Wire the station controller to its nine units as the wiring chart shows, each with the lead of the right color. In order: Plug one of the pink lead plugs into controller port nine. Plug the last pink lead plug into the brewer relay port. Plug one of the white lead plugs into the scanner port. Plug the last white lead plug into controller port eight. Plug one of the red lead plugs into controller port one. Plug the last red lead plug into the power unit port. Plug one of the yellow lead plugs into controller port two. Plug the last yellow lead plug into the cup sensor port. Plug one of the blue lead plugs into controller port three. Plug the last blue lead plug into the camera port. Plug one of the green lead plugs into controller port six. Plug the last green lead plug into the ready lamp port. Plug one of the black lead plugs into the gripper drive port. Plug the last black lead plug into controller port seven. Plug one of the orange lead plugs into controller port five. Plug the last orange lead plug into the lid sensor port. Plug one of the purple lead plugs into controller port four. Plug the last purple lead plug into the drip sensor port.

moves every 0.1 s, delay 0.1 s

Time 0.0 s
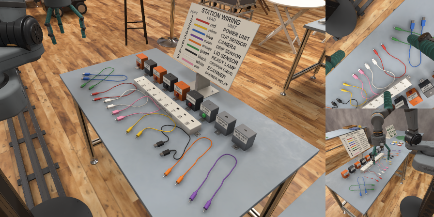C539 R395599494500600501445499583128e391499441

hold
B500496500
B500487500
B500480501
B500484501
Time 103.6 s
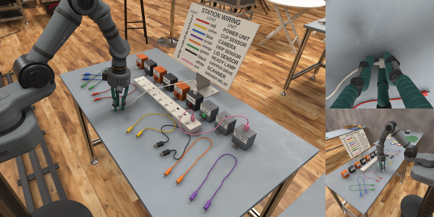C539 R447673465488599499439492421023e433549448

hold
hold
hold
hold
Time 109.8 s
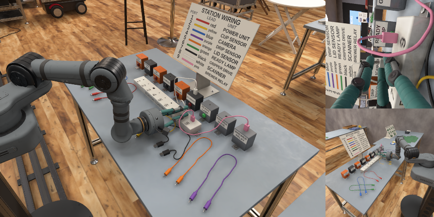C539 R524661442583512555534567434022e457594403

R500500500
hold
R500500500501500500512
hold
hold
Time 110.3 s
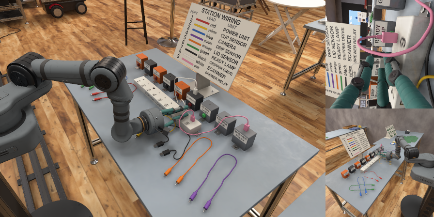C539 R524661442583512555534567434025e457594403

hold
R498499499
R490497494
R481492488500500500511
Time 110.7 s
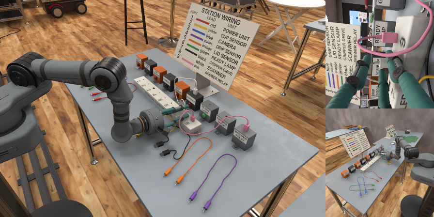C539 R523661442583512555534567434034e457593401

R475479483500500501500
R472466485499500503500
R472466499495501509500
R474473516491501516500
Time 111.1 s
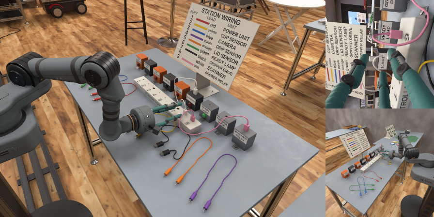C539 R513653436583514554532567433045e452583396

R475484527489501521500
R476493530489502522500e454437550
R473498531488503522500e444449552
R468498532488503522500e443456547
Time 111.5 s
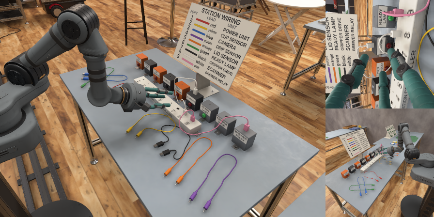C539 R503645445576544548511563423045e438554411

R462499533488504522500e446464542
R459499531487505522500e454469535
R458501529488504520500
R460502526490503518500
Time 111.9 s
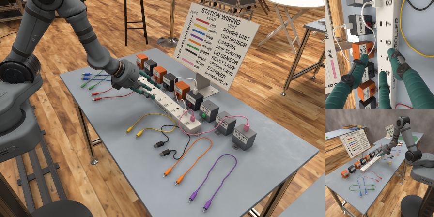C539 R485644461557576532486547413045e413537432

R460502524491503516500
R457504523492503516500
R452506524492503517500e496495511
R447507523491502518500e495500515
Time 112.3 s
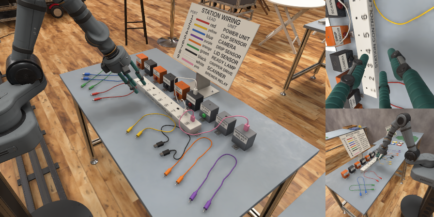C539 R467645471538591519472530409045e407533437

R441507525491502519500
R438508524492502519500
R438509523492501519500
R443508520493501518500
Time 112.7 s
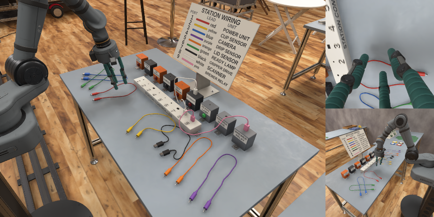C539 R445648480516598507464512408045e405535444

R448507518494501517500
R458506514495500513500
R470504510496500510500
R483502505
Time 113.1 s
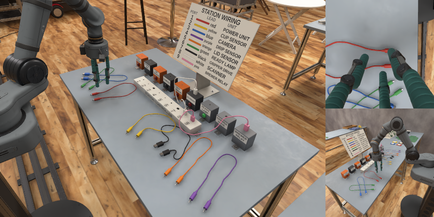C539 R422651488492600495462493408045e404539455

hold
hold
hold
R501512498500500501488
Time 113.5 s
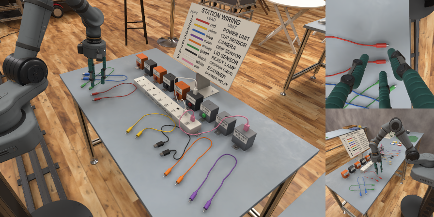C539 R419652489489599495462491408045e404540455

R502524495
R504532493501499500500
R503533493501499500500
R501529494
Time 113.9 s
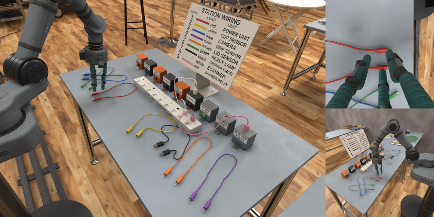C539 R420660487488599495463491408033e408543459

R499524496
R499518498
R498513499
R499508500
